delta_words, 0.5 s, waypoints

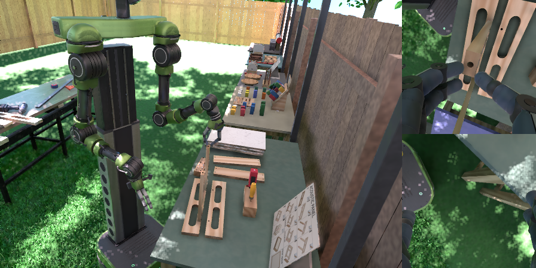R -240 957 1062, 31 94 -15, 48 -29 -82, 126, tips 0 -75 146, 12 74 147, -12 74 147. L 91 735 1318, -23 97 -12, 97 23 -3, 13, tips 0 15 146, 12 -15 146, -12 -14 147. Base. Camera 1867, 3 46 89, 100 -6 0

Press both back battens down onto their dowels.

R right 0 tipaway 0 L right 10 down 20 near 6 tipaway 0t500501500i500500500m500500500 B500500500
